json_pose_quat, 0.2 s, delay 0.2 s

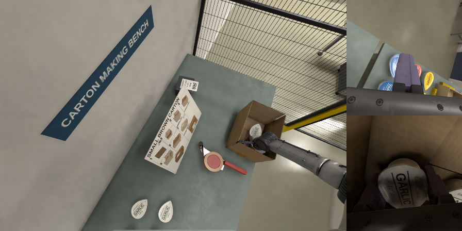R 351 -456 895, 0 0 -100, 100 5 0, 61. L -361 -81 1097, -45 -58 -68, -88 14 46, 0. Base. Head 0 69. Camera 216 0 1765, 36 0 -93, 0 -100 0
{"right": {"position": [0.351, -0.456, 0.895], "rotation": [0.002, -0.689, -0.725, 0.002], "gripper": 0.061}, "left": {"position": [-0.361, -0.081, 1.097], "rotation": [0.397, 0.653, -0.643, 0.049], "gripper": 0.000}, "base": [0.000, 0.000, 0.000], "head": [-0.001, 1.199]}

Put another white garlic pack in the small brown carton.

{"right": {"position": [0.352, -0.456, 0.890], "rotation": [0.000, -0.689, -0.725, 0.001]}, "left": {"position": [-0.360, -0.082, 1.097]}}
